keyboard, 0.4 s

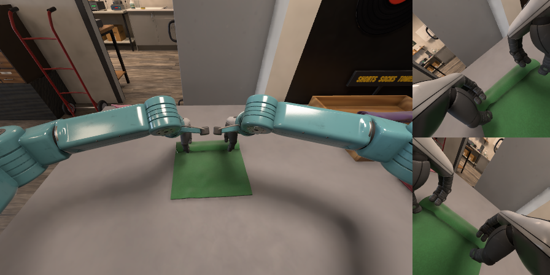R 78 392 391, -9 100 0, -3 -1 100, 28, tips 15 25 124, 21 68 125, 4 68 125. L -63 392 384, 9 100 0, 4 0 -100, 27, tips 15 -26 124, 21 -68 125, 4 -68 125. Base. Head 0 43. Camera 1283, 0 68 73, 100 0 0

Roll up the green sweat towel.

R> f7 w21 k11 x1 L> d1 f8 w19 k10
